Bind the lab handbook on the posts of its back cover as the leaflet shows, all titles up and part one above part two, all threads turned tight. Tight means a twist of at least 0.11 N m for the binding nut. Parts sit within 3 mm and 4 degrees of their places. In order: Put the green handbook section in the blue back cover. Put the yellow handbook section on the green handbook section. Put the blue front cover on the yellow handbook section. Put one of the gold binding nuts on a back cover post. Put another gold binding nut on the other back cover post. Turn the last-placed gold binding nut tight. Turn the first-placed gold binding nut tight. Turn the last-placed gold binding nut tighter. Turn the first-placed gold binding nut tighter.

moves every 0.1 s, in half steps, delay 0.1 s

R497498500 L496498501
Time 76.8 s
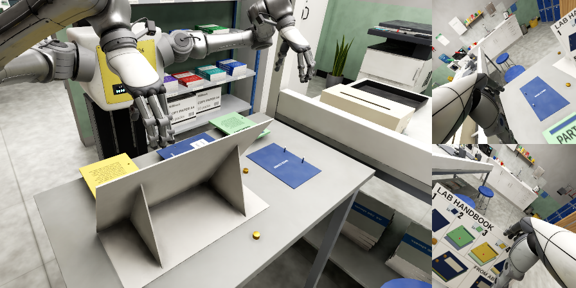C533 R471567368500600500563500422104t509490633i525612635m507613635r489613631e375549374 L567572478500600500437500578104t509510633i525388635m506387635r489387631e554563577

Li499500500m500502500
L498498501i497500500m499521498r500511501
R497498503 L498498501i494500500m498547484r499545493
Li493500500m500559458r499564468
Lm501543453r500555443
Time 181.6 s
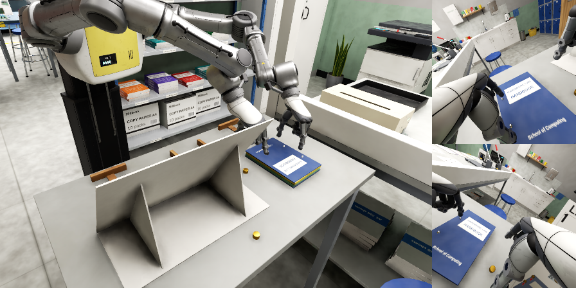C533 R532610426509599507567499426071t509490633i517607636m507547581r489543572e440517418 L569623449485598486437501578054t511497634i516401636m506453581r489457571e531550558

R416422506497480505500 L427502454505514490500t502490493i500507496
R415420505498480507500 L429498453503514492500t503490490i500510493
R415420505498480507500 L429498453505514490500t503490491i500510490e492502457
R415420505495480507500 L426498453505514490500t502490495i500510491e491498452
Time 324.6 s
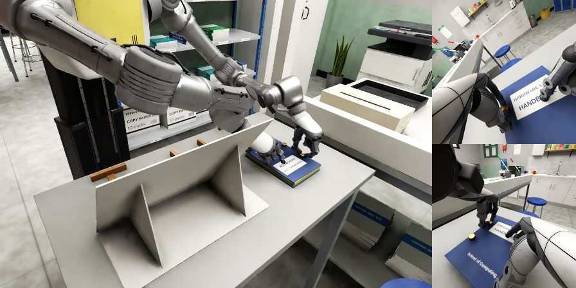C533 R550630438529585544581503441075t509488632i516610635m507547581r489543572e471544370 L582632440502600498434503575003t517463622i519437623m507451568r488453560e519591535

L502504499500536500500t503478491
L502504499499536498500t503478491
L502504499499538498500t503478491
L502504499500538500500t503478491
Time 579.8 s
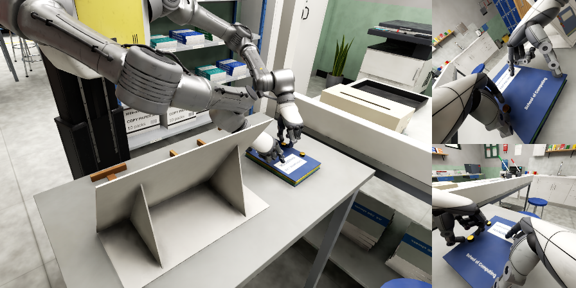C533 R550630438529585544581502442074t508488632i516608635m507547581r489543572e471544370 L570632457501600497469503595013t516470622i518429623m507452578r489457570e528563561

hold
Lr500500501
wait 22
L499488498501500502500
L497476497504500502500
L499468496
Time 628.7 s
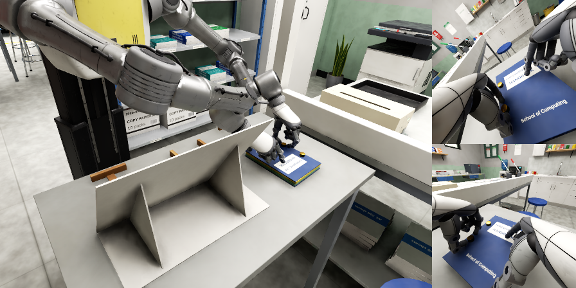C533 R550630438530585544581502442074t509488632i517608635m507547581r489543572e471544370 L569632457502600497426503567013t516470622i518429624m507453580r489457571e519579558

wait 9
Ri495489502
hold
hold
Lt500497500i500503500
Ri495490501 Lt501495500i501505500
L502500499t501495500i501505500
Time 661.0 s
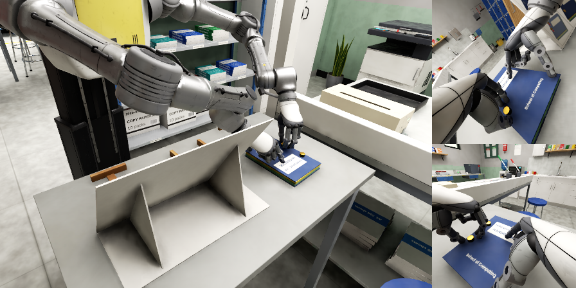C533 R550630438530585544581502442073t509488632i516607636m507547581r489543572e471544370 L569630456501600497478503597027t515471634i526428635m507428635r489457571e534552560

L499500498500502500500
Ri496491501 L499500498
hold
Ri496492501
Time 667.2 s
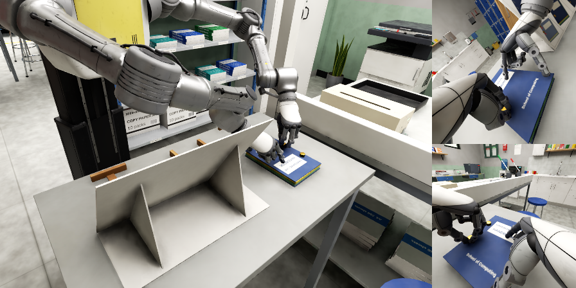C533 R550630438529585544581502442073t509488632i517608635m507547581r489543572e471544370 L568630456500600497484503599004t517461633i525447633m507435635r489456563e536548559

Lt501475489r500499498
L502500499500500500500t501475489i499504498
Lt501475489m499518491r500498499
L502500499t500475489i499503498
Lt500476490
L500500500500500500500t500476489i499502499
Lt500476489
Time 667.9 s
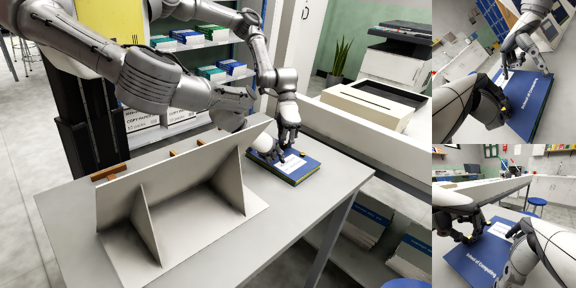C533 R550630438530585544581502441073t509488632i517608635m507547581r489543572e471544370 L567630457500600497484503599002t517460632i524447632m505435635r489453560e535548559

Lt499476489m500519490
Lt499477490
L499500498t499477490m500520490
Lt498477490
Lt498477490
Lt498477490
Lt498480492i499502499m500518490
L503500497t499491497i500501500m500509497
L507498496t500501500i501500500m499500500
Ri495489501 L510498497502502499500i500499500m499499500
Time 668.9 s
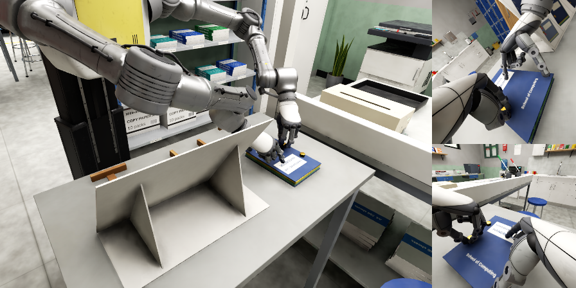C533 R550630438530585544581502441073t509488632i517608635m507547581r489543572e471544370 L567630457500600497484503599004t517461633i524447633m507434635r489453560e535548559

hold
Ri495489502 Lt500499499i500499500m500499500
Lt500500499i500498500m500498500
Lt499504500i501491501m500494500r500501502
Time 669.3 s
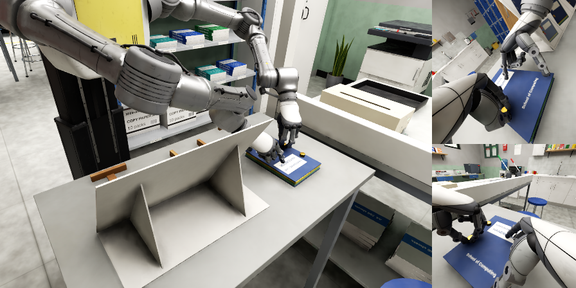C533 R550630438529585544581502442073t509488632i516608635m507547581r489543572e471544370 L568630456500600498485502599009t516464633i525445633m506433635r489453560e536548558

Lt499507501i501485502r500502505
Lt499508501i501481502r500503507
Lt499506501i500486501m501499500r500502507
L499498498500502500500t500502501i500496501r500501506
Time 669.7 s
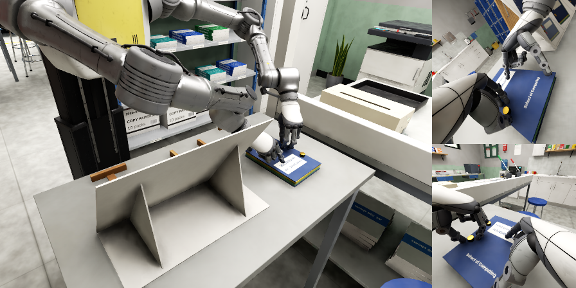C533 R550630438530585544581502442073t509488632i516607636m507547581r489543572e471544370 L569630456500600497485502599028t515471633i526426635m506427635r489457567e536548558

Ri495490501
L499498498
Ri495491501
Lt500499500i500501500
hold
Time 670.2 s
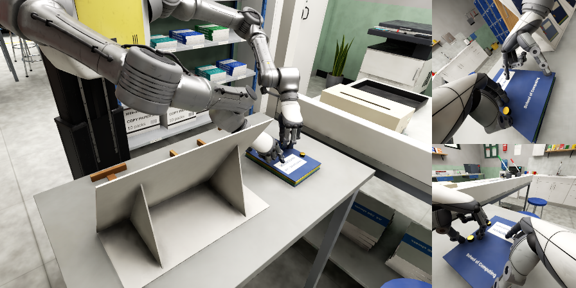C533 R550630438530585544581502442073t509488632i516608635m507547581r489543572e471544370 L569630456500600497486503599027t515471634i526428635m507427635r489457571e536547558

Ri495490501
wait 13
Ri496490501
hold
hold
hold
hold
L500484497
L503470495500496500500
L510474487500484500500
L517488480500474500500
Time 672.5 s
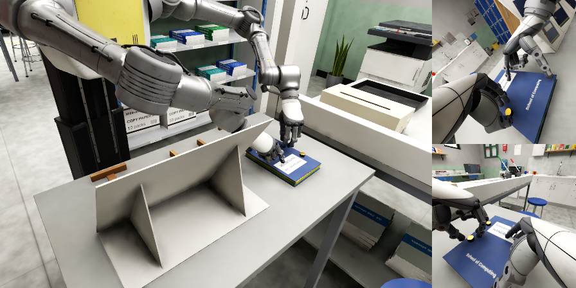C533 R550630438530585544581502441073t509488632i517608635m507547581r489543572e471544370 L569626456500600497484503599027t515471634i526428635m507427635r489457571e536546558

L522498473500466500500
L525500471500464500500
L524500469499462498500
L522500471500462497500
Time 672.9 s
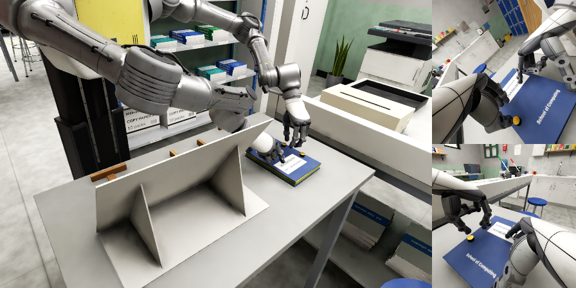C533 R550630438530585544581502441073t509488632i517608635m507547581r489543572e471544370 L574625450500600497461502592027t515471634i526428635m507427635r489457571e535556555

L522502471502462499500
L523502472502462499500
L523502472502466499500
L519502476502470499500
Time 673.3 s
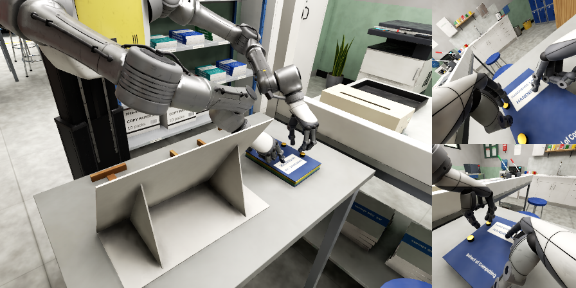C533 R550630438530585544581502441073t509488632i517608635m507547581r489543572e471544370 L578625445501600498440502580027t515471634i526428635m507427635r489457571e534563550

L514504480499478498500
L508510488499486498500
L503508495502492499500
hold
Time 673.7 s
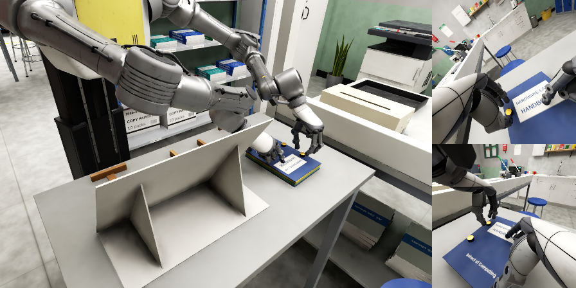C533 R550630438530585544581502441073t509488632i517608635m507547581r489543572e471544370 L581626441501600497428503569027t515471634i526428635m507427635r489457571e533569544

hold
hold
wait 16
L502504499
L503510497
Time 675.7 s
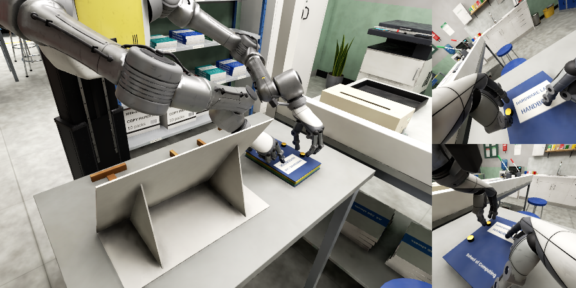C533 R550630438530585544581502441073t509488632i517608635m507547581r489543572e471544370 L582627441502600498427502568027t515471634i526428635m507427635r489457571e533569543

L503512497
L500512497
L499508498
L497506500t500499500i500502500m500502500
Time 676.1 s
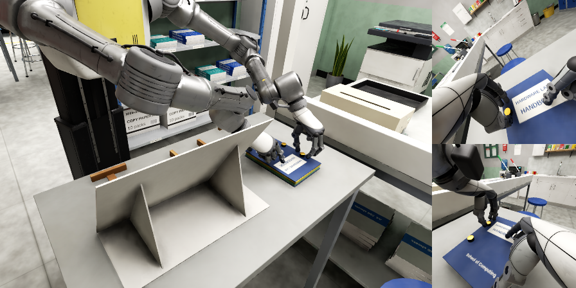C533 R550630438530585544581502441073t509488632i517608635m507547581r489543572e471544370 L582629441502600498427502568027t515471634i526428635m507427635r489457571e533571542

L500504500t501495500i500505500m500505500
Lm500505500
Li500505500m500505500
L499500498500502500500t501496500i500505500m500505500
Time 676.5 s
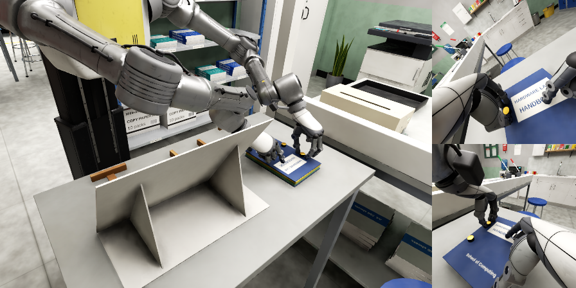C533 R550630438530585544581502441073t509488632i517608635m507547581r489543572e471544370 L582630441502600498427502568020t516468634i526432635m507431635r489457571e533571542

Lt500501500i500505500m500505500
Li500505500m500505500
Li500506500m500505500
Li500506500m500501500
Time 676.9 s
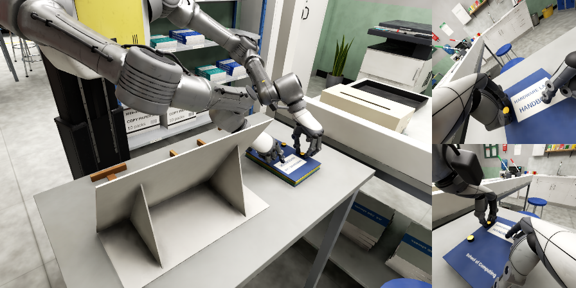C533 R550630438530585544581502441073t509488632i517608635m507547581r489543572e471544370 L582630441502600498427502569014t516467634i526438636m507437636r489457571e533571543

Li500506500
Lt501492498i499503498m500504498
Lt502481495i497508496m499510496r500499497
Lt502476492i497510494m499512494r500500497
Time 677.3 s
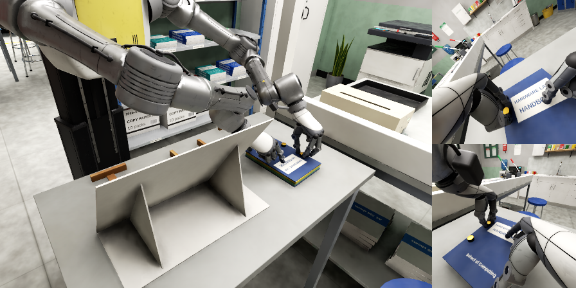C533 R550630438530585544581502441073t509488632i517608635m507547581r489543572e471544370 L582630441502600498427502569012t516468634i527442636m507438636r489457571e533571542

L500500500t502478492i497511495r500500497
L500500500500502500500t502478492m499512494r500500497
L500500500500510500500t502479492i497510496r500500497
L500500500500516500500t502476491i497512495m499514493r500500497
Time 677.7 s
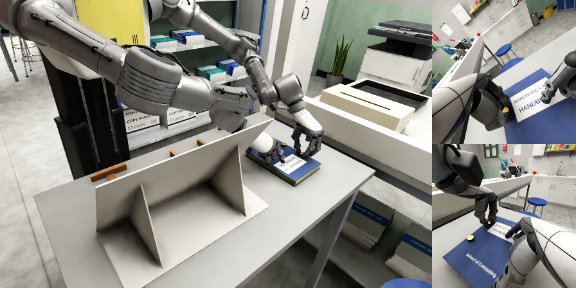C533 R550630438530585544581502441073t509488632i517608635m507547581r489543572e471544370 L582630441502600498428502570008t516465634i526442635m506439635r489456567e533570543

Ri495489502 L503500500500522500500t502473490i497513495m500515493r500499497
L502500499500524500500t502470488i496515494m500517492r500499497
L500500500500524500500t502470488m500516492r500499497
L500500500500524500500t502470487e515468503
